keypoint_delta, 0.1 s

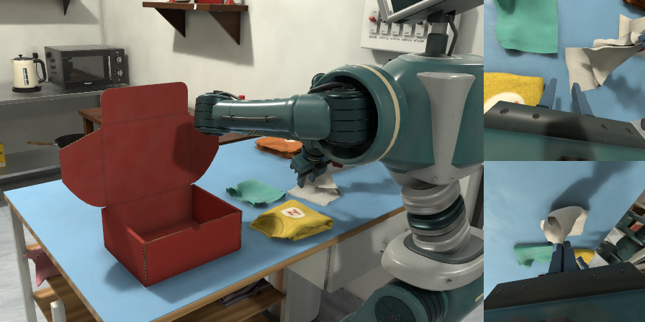R 251 431 1365, -7 91 -42, 90 -12 -42, 2. L 202 481 1201, -2 84 53, 84 -28 47, 30. Base. Camera 570, 1 33 94, 100 -3 0

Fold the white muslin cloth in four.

R509493502505503504498506512 L495495507503507489498501497 B500500500
